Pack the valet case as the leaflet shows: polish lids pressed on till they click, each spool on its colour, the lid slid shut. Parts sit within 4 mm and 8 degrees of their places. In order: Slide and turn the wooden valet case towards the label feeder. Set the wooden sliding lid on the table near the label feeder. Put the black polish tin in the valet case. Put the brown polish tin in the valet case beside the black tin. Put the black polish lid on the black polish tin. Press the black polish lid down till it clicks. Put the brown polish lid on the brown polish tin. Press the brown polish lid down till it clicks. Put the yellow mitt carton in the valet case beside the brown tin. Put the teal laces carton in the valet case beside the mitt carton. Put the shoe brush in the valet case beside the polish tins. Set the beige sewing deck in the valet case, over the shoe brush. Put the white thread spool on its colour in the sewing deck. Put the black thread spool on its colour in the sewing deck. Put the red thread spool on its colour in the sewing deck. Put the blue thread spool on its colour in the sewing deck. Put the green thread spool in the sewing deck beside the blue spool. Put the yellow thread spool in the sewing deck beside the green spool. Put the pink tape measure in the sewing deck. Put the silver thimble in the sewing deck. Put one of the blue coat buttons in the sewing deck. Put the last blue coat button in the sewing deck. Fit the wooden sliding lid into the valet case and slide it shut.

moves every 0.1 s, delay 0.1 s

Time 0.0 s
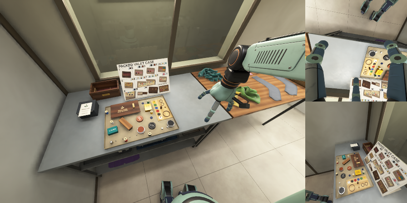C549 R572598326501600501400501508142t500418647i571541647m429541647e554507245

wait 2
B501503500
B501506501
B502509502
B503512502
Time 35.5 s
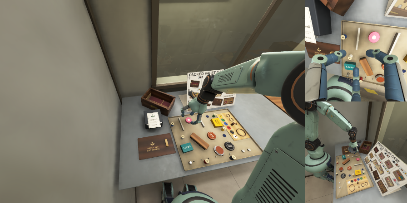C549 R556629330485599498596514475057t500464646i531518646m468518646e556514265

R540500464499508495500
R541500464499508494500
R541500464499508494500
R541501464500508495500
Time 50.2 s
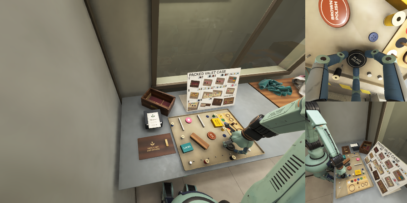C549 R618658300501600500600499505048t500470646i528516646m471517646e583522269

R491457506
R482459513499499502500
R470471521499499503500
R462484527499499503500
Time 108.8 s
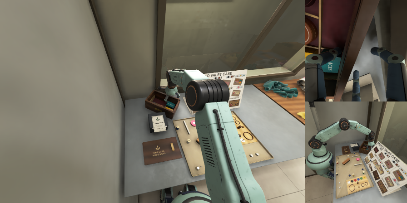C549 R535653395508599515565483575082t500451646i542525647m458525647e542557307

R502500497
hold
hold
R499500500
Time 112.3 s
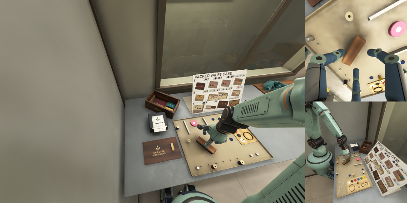C549 R580645303502600503572496569064t500460647i534520647m465520647e560511256

R500502500
hold
hold
hold
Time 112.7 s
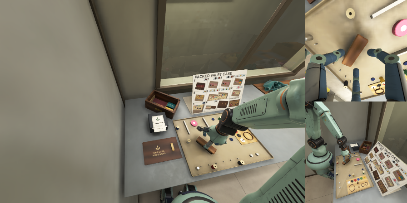C549 R581647302503600503572496569064t500460647i534520647m465520647e560511257

R502512499
R503522499
R503522501
R501516501
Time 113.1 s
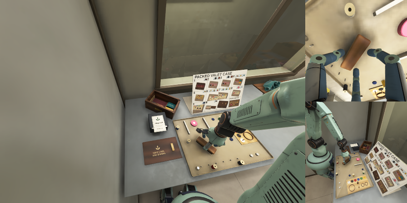C549 R581653302502600502572497569064t500460647i534520647m465520647e562513261

R500508500
hold
R500500500
hold
Rt500505500i495497500m505497500
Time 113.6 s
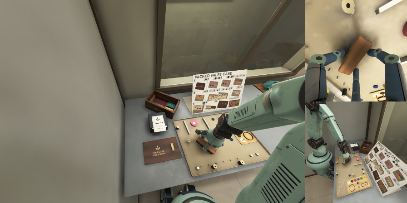C549 R581656302503600503572496569064t500460647i534520647m465520647e564515265

hold
Rt500505500
Rt500505500i495497500m505497500
Rt500502499i498499499m502499499
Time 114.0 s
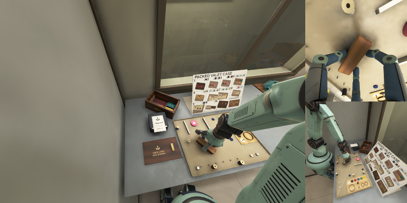C549 R581656302503600503572496569053t500465647i530517647m470517647e564515265

Rt500506498i493496498m507496498
Rt500509497i490494496m510494496
Rt500511497i489493496m511493496
R500498500t500512497i492492497m508493497
R500486500t500513497i496492499m504493499
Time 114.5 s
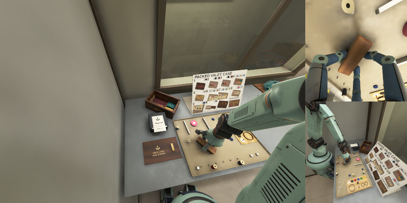C549 R581656302503600503572496569043t500466646i522516645m477516645e564515265

R500473500t500512497i499492499m501492499
R499460501t500511497
R497453504500499500500m500491499
R489456514500498500500i501492499m499492499
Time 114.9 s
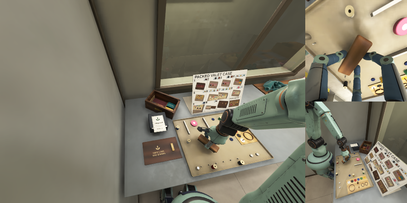C549 R581645302503600503572496569041t500466647i521515645m479515645e560511256

R480465525501497499500
R473480534502497499500
R469493539502496499500i502492499m499492499
R468499541502496499500
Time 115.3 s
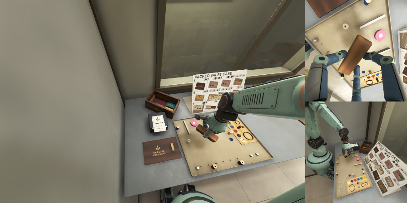C549 R574630312504600505570493572041t500466647i521515645m479515645e555508248

R467500542503496499500
R467501541503496499500
R467501542503496498500i502491499m498491499
R468501541504496498500
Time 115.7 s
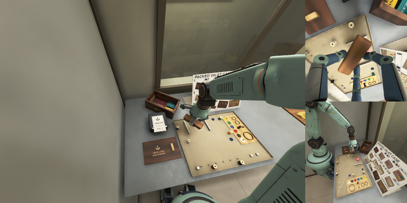C549 R559629330506599509565489575041t500465647i521514645m479515645e553511258

R468501541504495499500
R467501541503495499500
R468501540503496498500
R467501542504496498500
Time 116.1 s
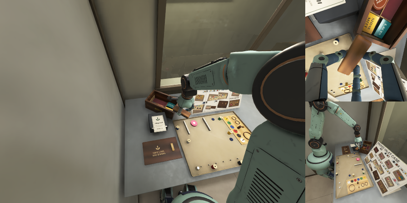C549 R545629348509599513559484579041t500465647i521514645m478514645e549517270

R467500542504496499500
R468500540503496499500
R468501540503495498500
R467501542503495498500
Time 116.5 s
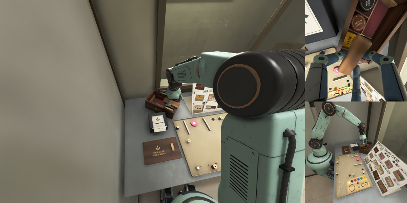C549 R530629367511598518554479581041t500465647i521514645m478514645e542526282

R468501540503496498500
R473503535503497498500t500514496
R478505528503497499500
R486508518502498499500
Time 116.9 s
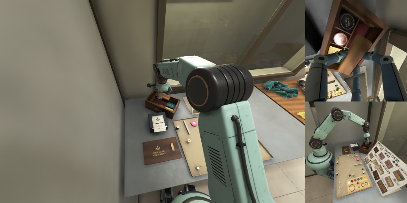C549 R517630384513597522548475584041t500465647i521513645m478514645e534538293

R494510508
R499507502
R500502500
hold
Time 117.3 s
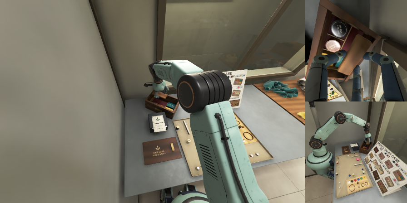C549 R512633389514596523547473584041t500465647i521514645m478514645e531544297

hold
hold
R500511500
R500522500
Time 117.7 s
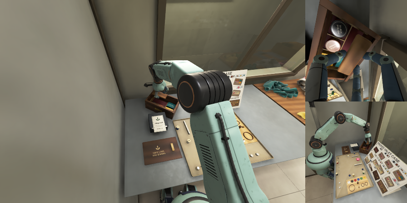C549 R512634389513596524547473584041t500465647i521514645m478514645e531544297

R501530500500500501500
R501533500
R500528500
R500522500
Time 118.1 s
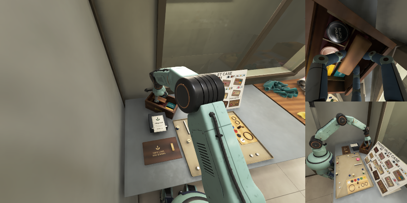C549 R512647389513596523547473584041t500465647i521514645m478514645e531548300

R500514500
R500509500
R500505500
hold
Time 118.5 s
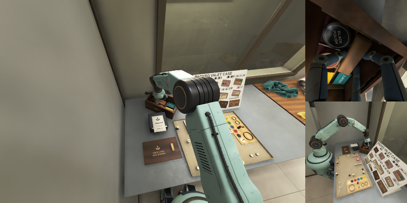C549 R512653389513596524547473584041t500465647i521514645m478514645e530552302

hold
Rt500511497i500496500m500496500
Rt500504499i500498500m500498500
Rt500499500i501500500m499500500
Rt500496500i503501500m497501500
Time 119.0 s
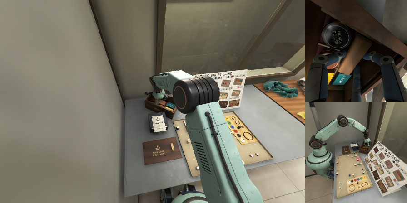C549 R512653389512596524547473584042t500465647i521514645m479515645e530552302

Rt500495500i505502500m495502500
Rt500495500i511505501m489504501
hold
Rt500497500i507503501
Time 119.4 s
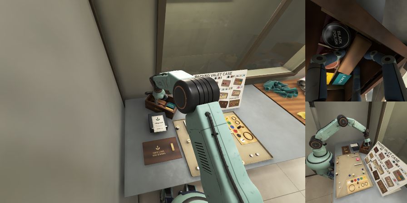C549 R512653389512596524547473584052t500460647i526516645m474517645e530552302

R500499500
R499493499499499500500i502501501
R497486499t500503499i499499500m502499500
R497485499t500508499i493496499m507496499
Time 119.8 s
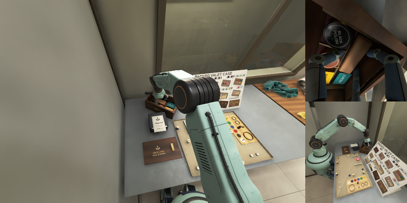C549 R512652389512597523546474585062t500458647i532519646m467519646e530551301

R499490499t500511498i488493497m512493497
R500495500t500501500i502501500m498501500
R500498501m494503501
hold
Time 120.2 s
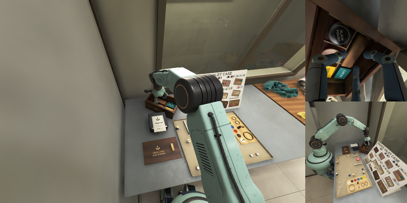C549 R512647388512597523546474585045t500466645i525515645m475514644e530549300

hold
R499500498497500502500t500505501i495497501m505497501
R498501496494500504500t500511500i490494500m510495500
R498501495492500504500t500511500i490494500m510494500
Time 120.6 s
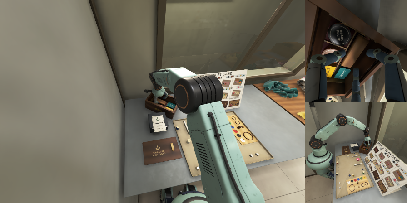C549 R511647388511597521546476585058t500463646i532519646m468518646e531550301

R497501495492500504500t500512500i489494500m511494500
R496501494492500505500t500512500i490494500m510494500
R497501494491500506500t500511500i491494500m509495500
R498501494490500505500t500503499i495497498m505497498
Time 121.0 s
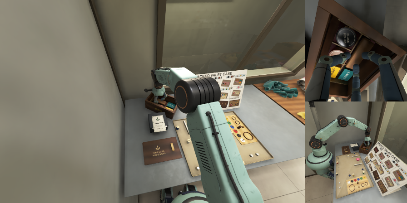C549 R510647385505599509548489587029t500478647i519511647m481511647e532553303

R497501494491500505500t500503500i496498500m504498500
R497501494491500505500t500503499i496498498m504498498
R497502494491500505500t500503501i499499501m501499501
R498501495492500505500t500502499i497498499m503498499
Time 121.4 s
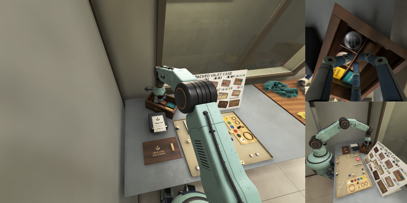C549 R509648382497600495548505588015t500484646i513508646m487508646e533558306

R498501496493500504500t500499501i501501501m498501501
R498501496494500503500t500499500m499500500
R498502496495500503500i501501501m499501501
R500503498497500502500
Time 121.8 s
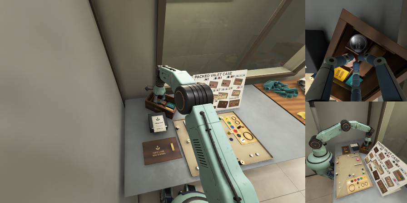C549 R507648380491598485547518586014t500485647i512507646m487507646e534564308

R500506500
R500507501
R501506502
R502504503
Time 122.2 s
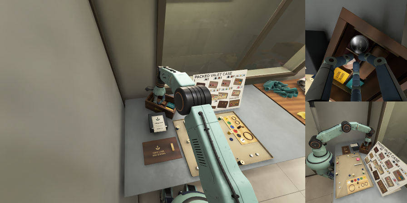C549 R507651379490598482547521586015t500484646i513508647m487508647e534566310

R503503504
R503502505
R502501504
R502501503
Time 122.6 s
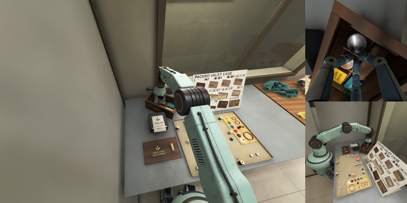C549 R508652381490598482547521586014t500484646i513508647m487508647e534569311

R502500503
hold
R500499501
R499489500
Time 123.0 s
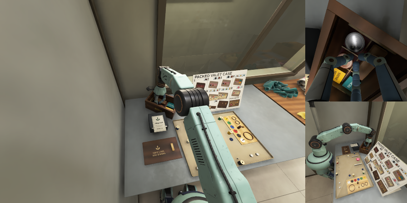C549 R509652382490598482547521586014t500484646i513507647m487507647e534571311

R499478499
R499473499
R499472500
R500478501
